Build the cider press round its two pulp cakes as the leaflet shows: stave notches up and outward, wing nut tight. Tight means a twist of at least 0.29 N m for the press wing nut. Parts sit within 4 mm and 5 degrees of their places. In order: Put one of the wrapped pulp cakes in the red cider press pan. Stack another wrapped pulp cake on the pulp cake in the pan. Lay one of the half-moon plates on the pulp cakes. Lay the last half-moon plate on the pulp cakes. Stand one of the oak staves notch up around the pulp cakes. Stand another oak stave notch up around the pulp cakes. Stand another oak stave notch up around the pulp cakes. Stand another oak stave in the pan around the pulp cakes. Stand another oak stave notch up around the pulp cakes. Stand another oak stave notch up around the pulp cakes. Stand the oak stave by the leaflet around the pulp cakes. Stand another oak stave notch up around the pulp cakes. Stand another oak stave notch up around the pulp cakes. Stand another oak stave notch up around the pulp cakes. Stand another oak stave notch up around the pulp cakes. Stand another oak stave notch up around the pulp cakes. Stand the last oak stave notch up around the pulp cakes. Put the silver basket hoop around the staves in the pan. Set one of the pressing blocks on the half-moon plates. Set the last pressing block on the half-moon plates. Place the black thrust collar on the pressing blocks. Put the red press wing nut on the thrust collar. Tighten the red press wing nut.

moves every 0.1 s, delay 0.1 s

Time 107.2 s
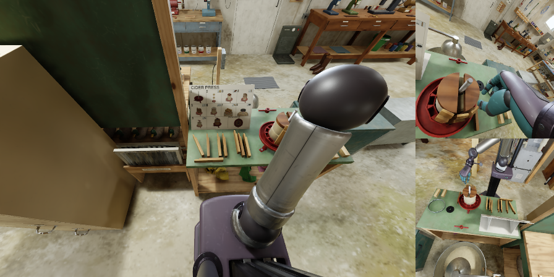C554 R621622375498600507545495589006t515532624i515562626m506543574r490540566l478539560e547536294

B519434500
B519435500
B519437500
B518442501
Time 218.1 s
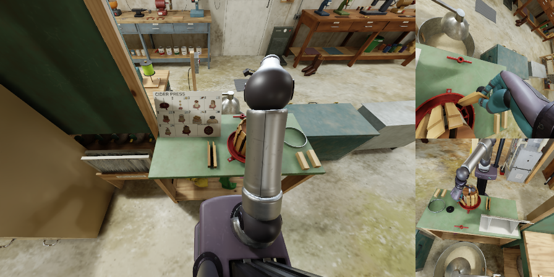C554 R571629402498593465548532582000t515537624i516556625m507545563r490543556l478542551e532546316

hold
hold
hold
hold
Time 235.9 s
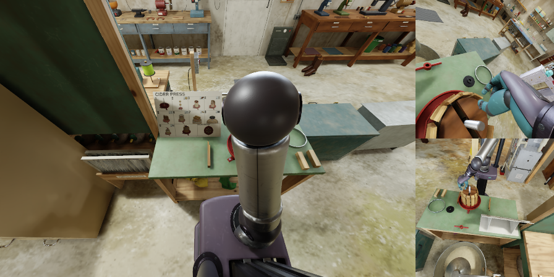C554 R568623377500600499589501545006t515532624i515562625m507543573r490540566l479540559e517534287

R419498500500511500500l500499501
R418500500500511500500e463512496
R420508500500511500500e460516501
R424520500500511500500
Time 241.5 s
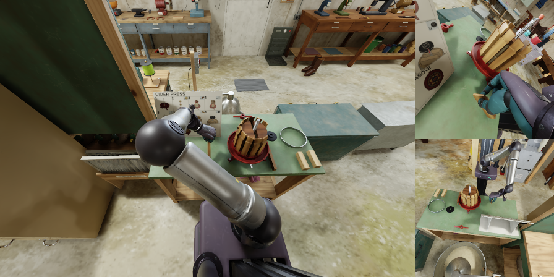C554 R500658364500600501600500501000t515535624i516555625m507544564r490541557l478541552e477556287

R519442451498500502500
R535450456497500504500m500501499r500502499l500501499
R551463457496500505500
R564475457496500505500
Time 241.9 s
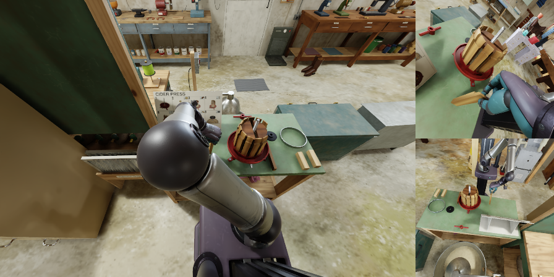C554 R508641349496600499600504501000t515535624i516555625m507545563r490543556l478542551e493541273

R570483456497500505500
R567487459497500504500
R559490464497500504500
R551492469497500503500
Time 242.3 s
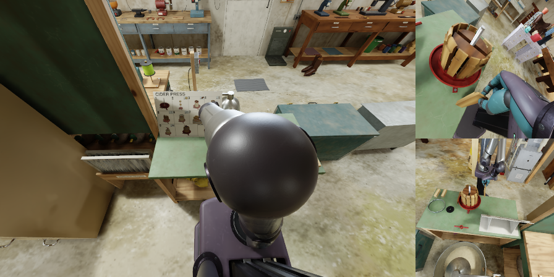C554 R529636337491599496600510501000t515536624i516554625m507545563r490543556l478542550e518530265

R548493473497500503500e610494492
R556492474498500503500e614505485
R568490476498500504500e596513469
R577486482498500505500e557513458
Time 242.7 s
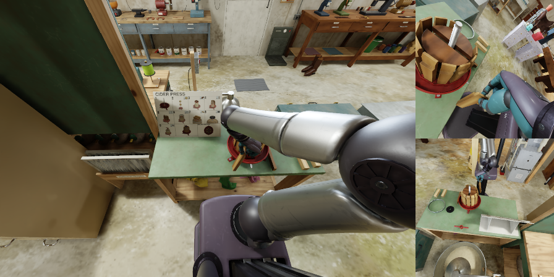C554 R542634329487599493599513501000t515537624i516553625m507545563r490543556l478542550e545529263

R581484491498500505500e513506460
R581484503498500505500e471496482
R579485515497500504500e441488514
R571486524497500504500e421487547
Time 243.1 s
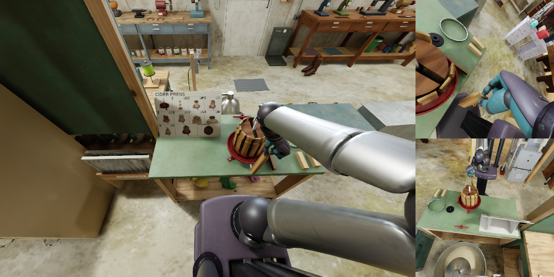C553 R567630327480598490598520500000t515537624i517553625m507545563r490543556l478542550e556532252

R563486531498500503500e415493574
R558485540499500502500e424505593
R556484551499499502500
R553487561499499503500
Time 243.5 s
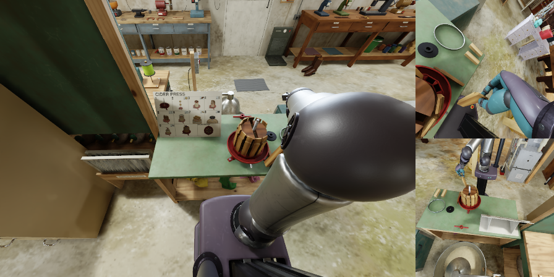C554 R587625336476596487597524499000t515536624i516554625m507545563r490543556l478542550e531529269

R547489567498499504500
R537494568498499505500
R523498566498499505500
R510503560499500505500
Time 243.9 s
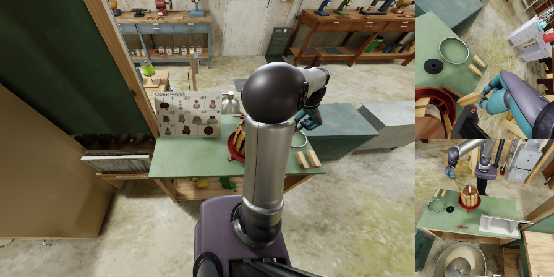C554 R601622359471594483596529499000t515535624i516555625m507545563r490543556l478542550e528540306

R497508551499500504500
R489512539
R483516525
R483516512
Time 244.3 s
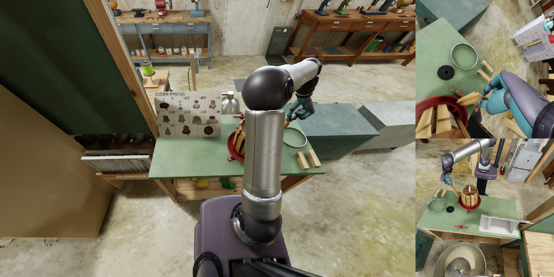C554 R600624372468593482595532499000t515535624i516555625m507545563r490543556l478542550e530546316

R484514503
R489510499
hold
R498502498
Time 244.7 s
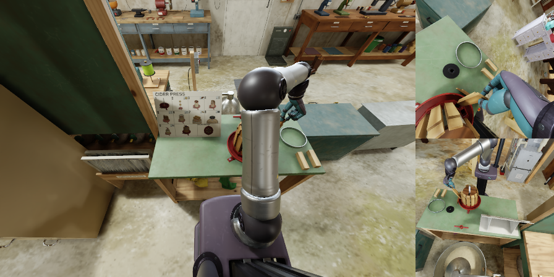C554 R595629374468593482595532499000t515535624i516555625m507545563r490543556l478542550e528548317

hold
hold
hold
hold
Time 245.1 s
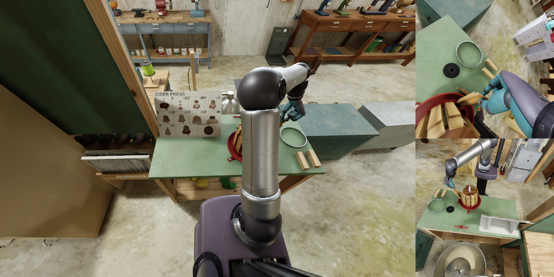C554 R595629374468593482595532499000t515535624i516555625m507545563r490543556l478542550e528547317

hold
hold
hold
R499500499t501510497i501493498
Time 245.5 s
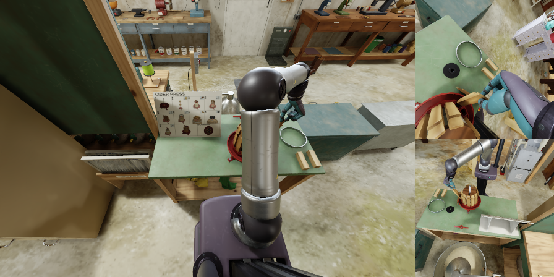C554 R595629374468593482595532499000t515535624i516555625m507545563r490543556l478542550e528547317

hold
hold
hold
hold
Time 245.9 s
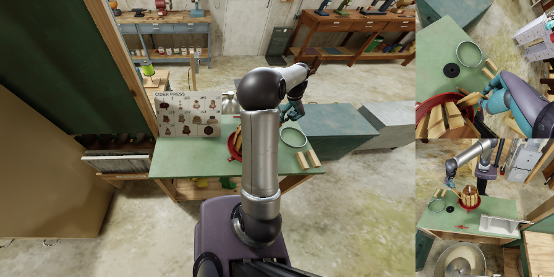C554 R595629374468593482595532499000t515536624i516555626m507545563r490543556l478542550e528547317

R494502497499499501500
R488505495497499501500
R486507494
R489508495
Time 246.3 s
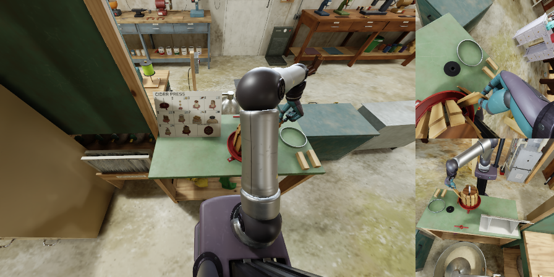C554 R592630374468593481594533499000t515536624i516555626m507545563r490543556l478542550e527547317

R494507496
R499505499
R505503504
R509501508500500498500
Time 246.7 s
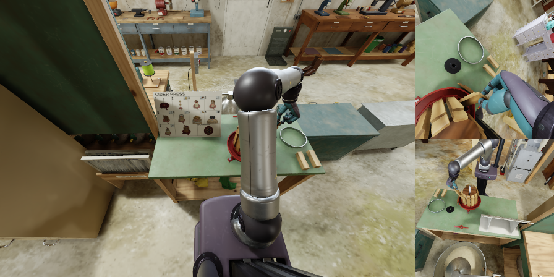C554 R590632373467592480594533499000t515536624i516555626m507545563r490543556l478542550e526547317

R502499504503501494500
R490496496506501488500
R479496486509502485500
R474497482510502484500
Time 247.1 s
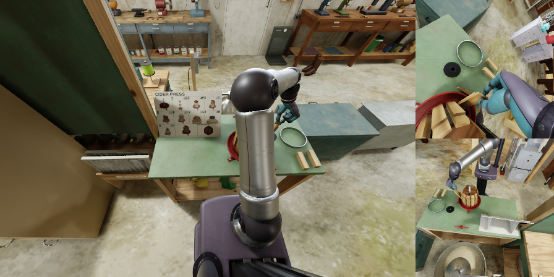C554 R590632374474595483597526499000t515536624i516555626m507545563r490543556l478542550e524548317

R473500481509502485500
R474502483508501486500
R481502488506500490500
hold
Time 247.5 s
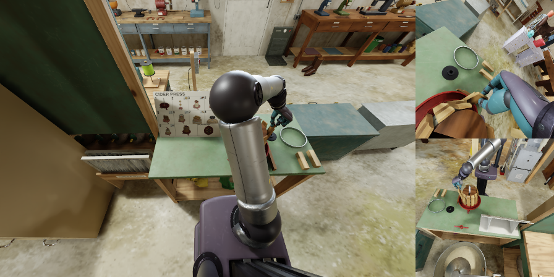C554 R582633369492599494600508500000t515536624i516555626m507545563r490543556l478542550e510543304

hold
hold
hold
R500500498
hold
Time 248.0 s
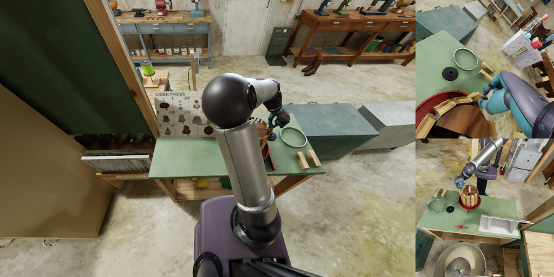C554 R581633368493600495600507500000t515536624i516555626m507545563r490543556l478542550e508543303

hold
hold
R494503496501501497500
R489506493503501494500t501507498i501494498
R488507493t500502499i500498499
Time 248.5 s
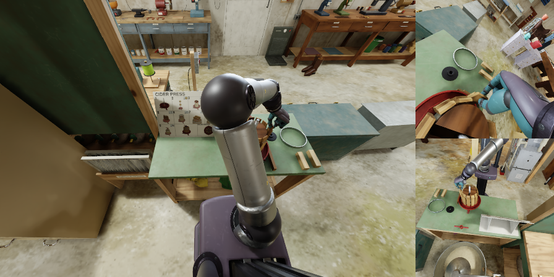C554 R580634367496600496600504499000t515536624i516555626m507545563r490543556l478542550e506543302

R492505495502500496500t500499500i500501500
Rt500497500i500503500
Rt500496500i499505500
hold
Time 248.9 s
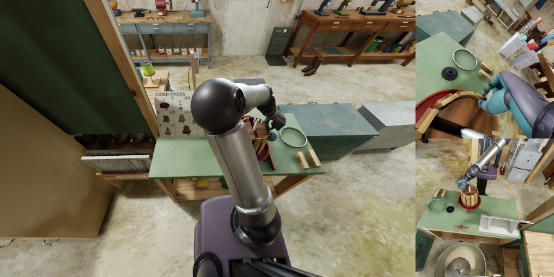C554 R578635367499600498600501499003t515534624i516557626m507545563r490543556l478542550e503544301

R501500499
Ri500501500
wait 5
R501493499t501499500
R502484499
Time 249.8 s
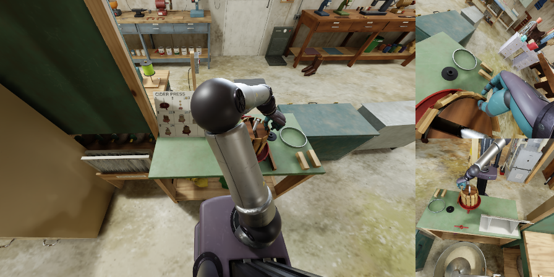C554 R578635367499600498600501499007t515531624i516561626m507545563r490543556l478542550e503544301

R502473499500497500500t501500500i500502500m500500502r500499502l500499501
R503469499500492500500t500502500m500500504r500498504l500499503
R507476498500486499500i500501500m500498507r500496505l501498506
R512488497501480499500t499496500i499505500m500497506r500498506l500499504
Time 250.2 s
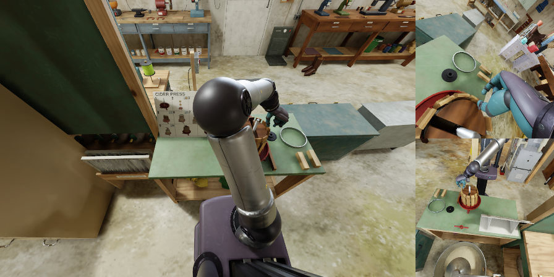C554 R578628366499600498600501504007t516531624i516562626m507545565r490542558l478541552e505542297

R515500496501476499500m499499506r500499504
R516507495501474499500m499500505l500500502
R516510495501473499500t500498500m500500502r500500502
R516511495501473499500m500500502r500500502
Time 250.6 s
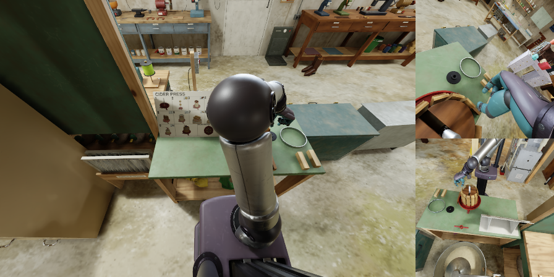C554 R583627366501600498596500529013t515527624i515567626m506543573r490540563l478540556e511537291

R515511496501474499500r500500502l501500502
R515512496501474499500r500500502
R515512496501474499500
R515512495501474499500l500499501
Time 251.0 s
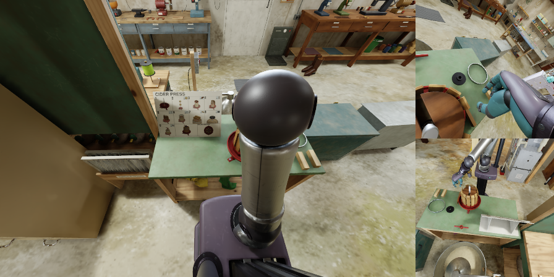C554 R588632365502600499581499558013t515527624i515567626m506543574r490540566l479540559e523532286

R514511495502475499500
R513511495502476499500e535495491
R511510495502478499500e533496492
R510509495502480499500e531498493
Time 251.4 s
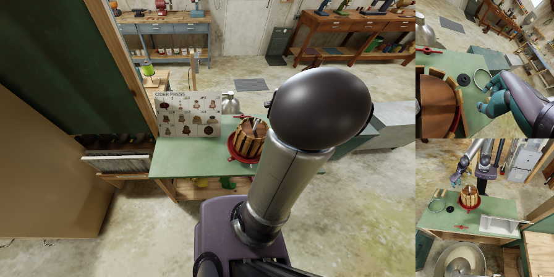C554 R591635364503600501565497576013t515527624i515567626m506543574r490540566l478539559e532531284

R509508496501482499500
R508508496501483500500
R508508495501483500500
R507508495501483500500
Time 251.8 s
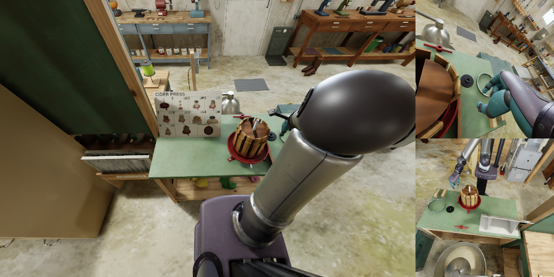C554 R594638363503600502549496587013t515527624i515567626m506543574r490540566l478539559e541530282

R507509494501482500500
R507511494502479500500
R508513493502477500500
R508513492502475500500
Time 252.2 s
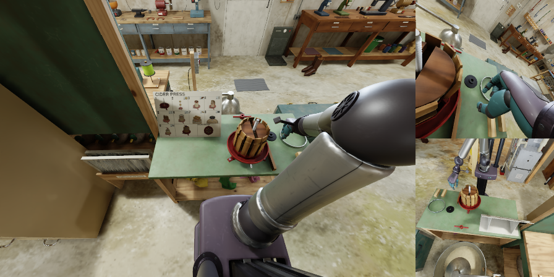C554 R596642361503600504530496595013t515527624i515567626m506543574r490540566l478539559e552531279

R508514491502474500500
R506515491502473500500
R505516490502473500500
R504516490502473500500
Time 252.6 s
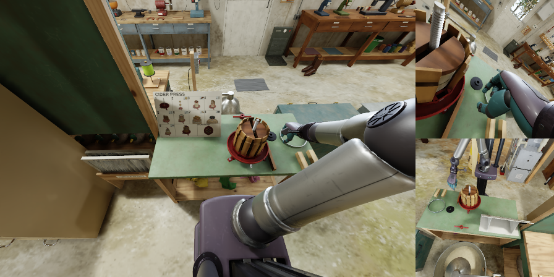C554 R598647359501600506502494600013t515527624i515567626m506543574r490540566l478539559e565534276

R503516489502473501500
R502516489502473501500
R501516488502473501500
R501516488501474501500
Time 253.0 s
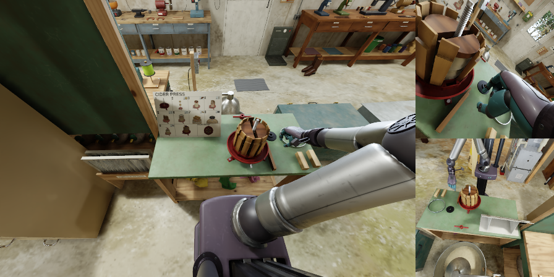C554 R599652356498600508469492595013t515527624i515567626m506543574r490540566l478539559e578540275

R499516488501474501500
R499516488501474501500
R499516488501473501500
R498515488501473501500
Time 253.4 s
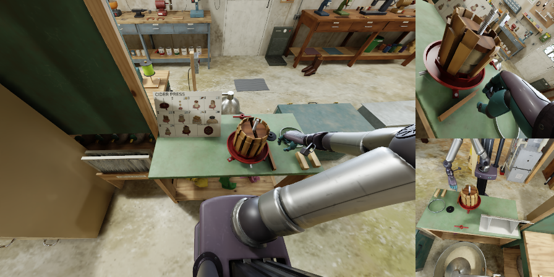C554 R599658352495600508444490582013t515527624i515567626m506543574r490540566l478539559e586546276

R498515488501473501500
R497515489501474501500
R497515489500474501500
R497516489500474501500
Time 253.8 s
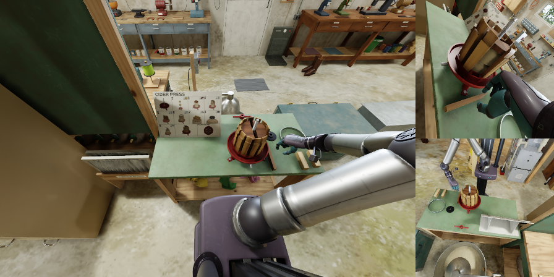C554 R598663349492599508422489562013t515527624i515567626m506543574r490540566l478539559e593551279

R497516488500474501500
R497515488500473501500
R497515489500473501500
R498515489500473501500
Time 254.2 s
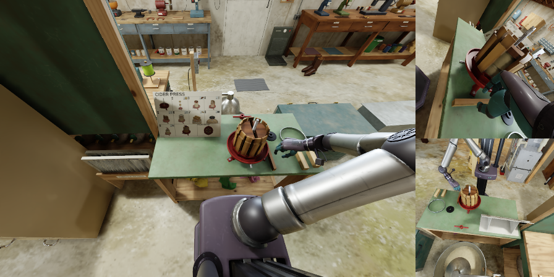C554 R597668345489599505408488537013t515527624i515567626m506543574r490540566l478539559e598557283

R498515489500474501500
R497515488500474502500
R497515488500476501500
R497516488500480501500
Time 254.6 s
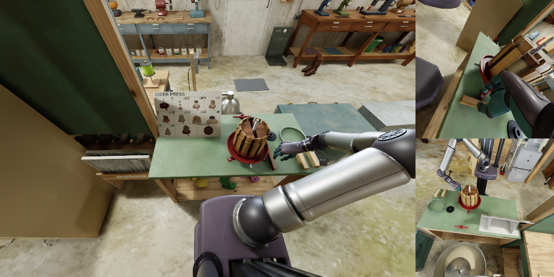C554 R597673341486599502401486509013t515527624i515567626m506543574r490540566l478539559e601563287

R497515489500486500500
R498510492
R498505495
hold
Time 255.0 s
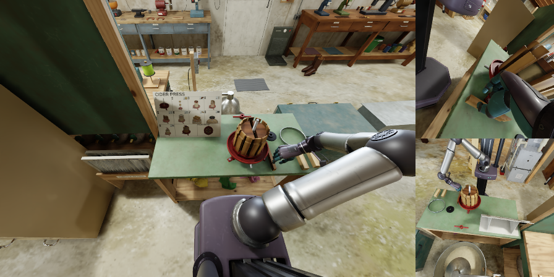C554 R596677339486599500401486497013t515527624i515567626m506543574r490540566l478539559e603566289

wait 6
R498499499
hold
hold
hold
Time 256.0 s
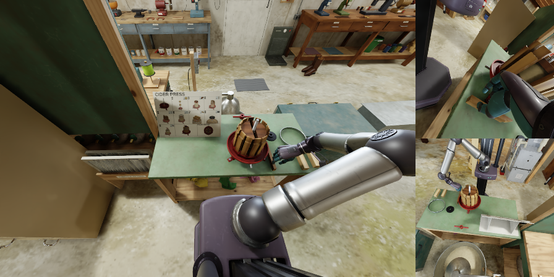C554 R596677338486599500401486497013t515527624i515567626m506543574r490540566l478539559e603566289

R498506500
R497514500
R496522500
R497526500
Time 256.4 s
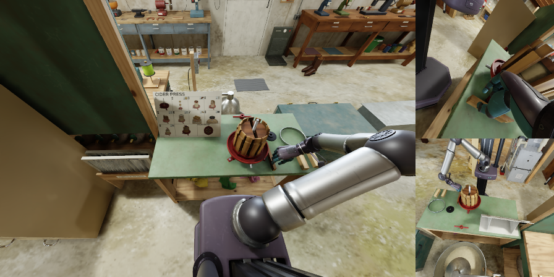C554 R595679339486599500401486497013t515527624i515567626m506543574r490540566l478539559e603567290

R498524500
R499519499500500500500
R499512499
hold
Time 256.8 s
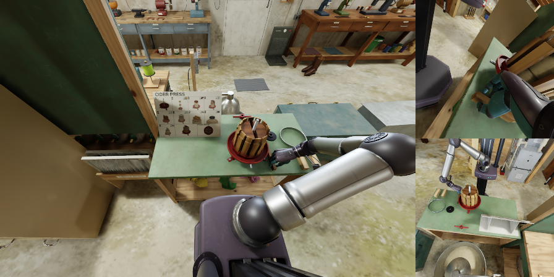C554 R595687339486599500401486497013t515527624i515567626m506543574r490540566l478539559e606572292

hold
Rt500504500i500494500
hold
Rt500504500i501493500
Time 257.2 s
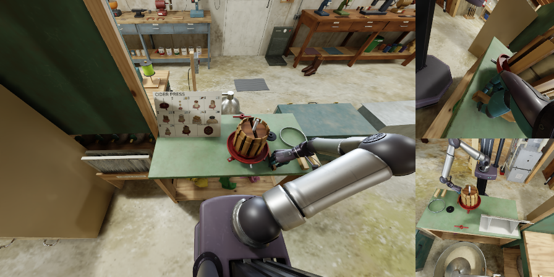C554 R595688339486599500401486497009t515529624i515563626m506543574r490540566l478539559e606573292

Rt500504500i501493499
Ri501494500
Rt500499500i500498500
Rt501507498i501492497m500500499r500500499l501500499
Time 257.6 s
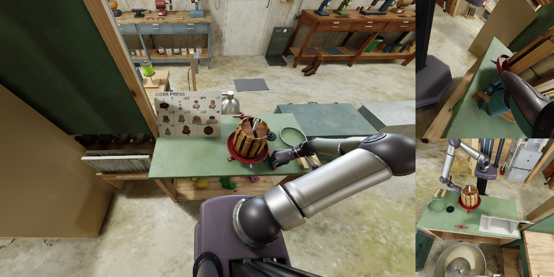C554 R595688339486599500401486497005t515531625i516559626m506543574r490540566l478539559e606573292

Rt502515495i503484493m500500497r500500497l501500497
Rt502522492i504480491
Rm500500497r500500497
Rm500500497r500500497l501501497
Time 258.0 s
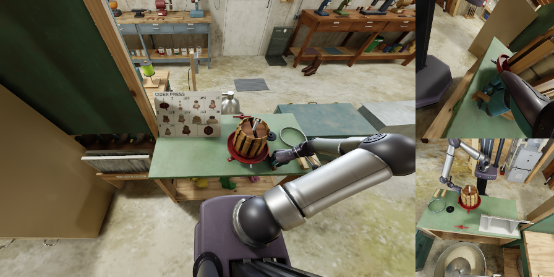C554 R595688339486599500401486497003t515532624i520557625m506543571r490540563l479539557e606573292

Rt503520493m500500497
Ri499481492m500500497r500500497
Rm500500497r500500497l500500498
hold
R501499499t504520493m500500497r500501497l500500498
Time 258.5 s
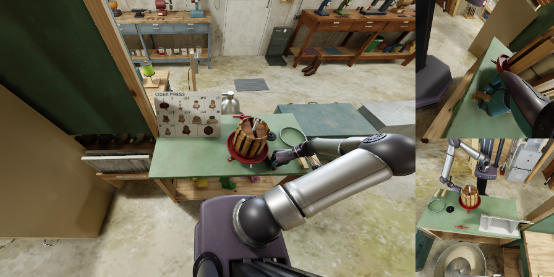C554 R595688339486599500401486497003t515532624i519557625m506543566r490540559l479540553e606573292

R504499499500501500500
R508498499500502500500
R514498500500504500500t505520493i500480491m500501498r499501499l500501499
R518498500500506500500
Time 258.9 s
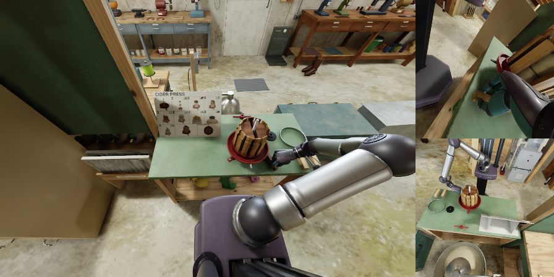C554 R597687339486599500401486498003t515532624i519557625m506543564r490540557l479540552e607573292

R520499500500507500500
R519500499500506500500t505521492i503481492r500502499l500501499
R515501499500505500500
R510501499t502511497i502490497r500501500
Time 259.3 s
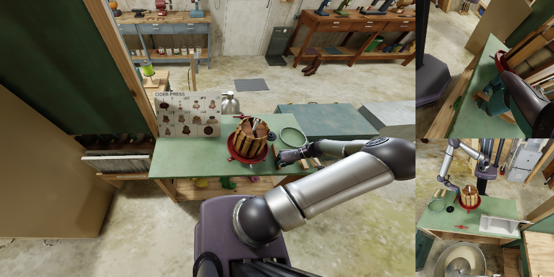C554 R603687339486599501401486506004t517532624i516557625m506544563r490542556l478542551e608575290

R505500499t499500500i501500500r500499501l500499501
Rt499497500i500502500
Rt499496500i499504500
Rt499494500i499507500m500500502r500499502l501500502
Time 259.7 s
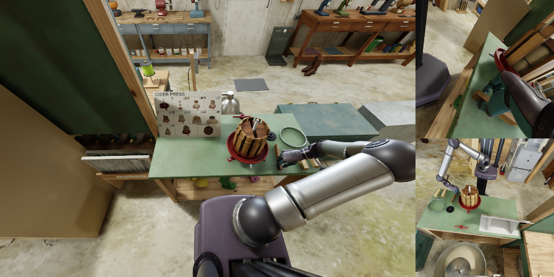C554 R605688339486599501401486507008t517529624i516560626m506544563r490541557l478541551e609576290

Rt499495500i499507500m500497504l501499504
Rt499499500m500499507r500499506l500499503
Rm500500504r500499504l500499505
Rm500500503
